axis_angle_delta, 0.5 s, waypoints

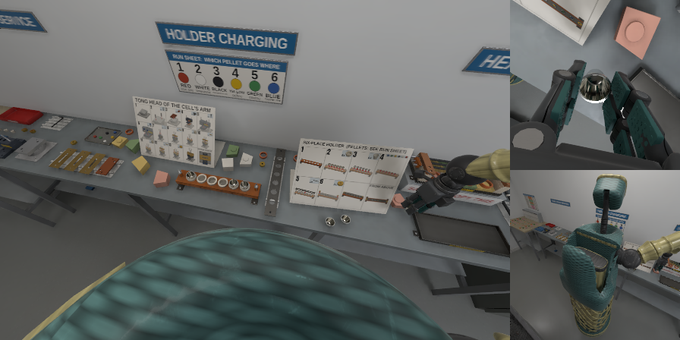R 560 -503 975, -1 -2 -100, 38 -93 2, 33. Base. Camera 121 16 1635, 57 14 -81, 23 -97 0

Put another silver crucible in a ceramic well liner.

position: -1.7 19.6 1.0; rotation: 0.03 0.01 1.00 17.5; gripper: 2.9
base: 0.0 0.0 0.0
